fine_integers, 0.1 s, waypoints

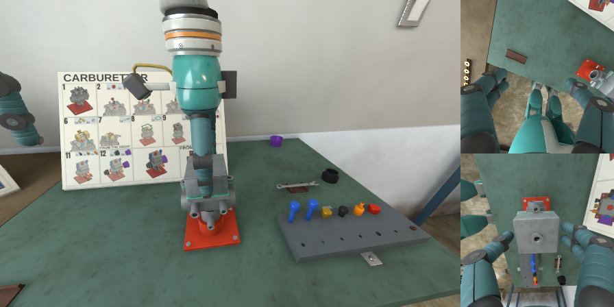R 404 -6 149, 0 0 -100, 100 -1 0, 76, tips 0 -48 146, 12 46 147, -12 46 147. L 369 239 221, 0 -1 -100, 35 -94 1, 95, tips 0 56 146, 12 -55 147, -12 -56 147. Base. Head -9 29. Camera 198 -14 282, 87 -13 -48, -15 -99 0
40444,-601,14879,22266,22141,-17,7642,0,-4775,14565,1151,4582,14667,-1151,4572,14679,36948,23880,22073,30819,5589,51,9458,0,5625,14581,1152,-5534,14664,-1151,-5551,14670,0,0,0,-1498,4999

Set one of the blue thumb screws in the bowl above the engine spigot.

40429,-592,16070,22354,22017,40,7722,0,-4784,14558,1152,4637,14666,-1152,4626,14677,36975,23832,22034,30883,5441,-2,9461,0,5636,14580,1152,-5518,14678,-1151,-5586,14660,0,0,0,-1472,4990
